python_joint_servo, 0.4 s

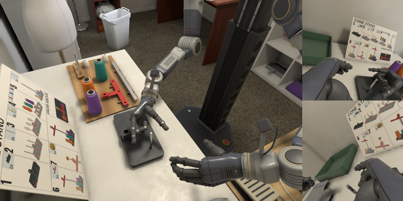R joints -46 27 33 61 62 -23 3, 600 149 106, 20 95 -23, 98 -21 -2, 71, tips 15 -12 123, 15 106 124, 7 43 74, -10 40 66, -22 39 60. L joints 65 65 -80 58 126 -62 -14, 573 298 170, -9 -82 -57, -99 11 0, 96, tips 15 12 123, 21 -106 124, 4 -106 125, -13 -107 122, -28 -104 102. Torso joints 608. Base. Camera 843 442 663, -44 -53 -72, -79 61 3
right.servo_j([-0.800, 0.473, 0.573, 1.058, 1.083, -0.404, 0.053])
right.gripper.move(0.071)
right.move_thumb(0.015, -0.012, 0.123)
right.move_index(0.015, 0.106, 0.124)
right.move_middle(0.007, 0.043, 0.074)
right.move_ring(-0.010, 0.040, 0.066)
right.move_little(-0.022, 0.039, 0.060)
left.servo_j([1.133, 1.133, -1.403, 1.014, 2.199, -1.079, -0.248])
left.gripper.move(0.096)
left.move_thumb(0.015, 0.012, 0.123)
left.move_index(0.021, -0.106, 0.124)
left.move_middle(0.004, -0.106, 0.125)
left.move_ring(-0.013, -0.107, 0.122)
left.move_little(-0.028, -0.104, 0.102)
torso.move(0.608)
base.move(0.000, 0.000, 0.000)

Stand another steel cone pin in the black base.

right.servo_j([-0.849, 0.378, 0.649, 1.257, 0.796, -0.427, 0.371])
right.gripper.move(0.045)
right.move_thumb(0.015, 0.005, 0.125)
right.move_index(0.015, 0.087, 0.126)
right.move_little(-0.021, 0.039, 0.060)
left.servo_j([1.134, 1.133, -1.403, 1.016, 2.199, -1.078, -0.247])
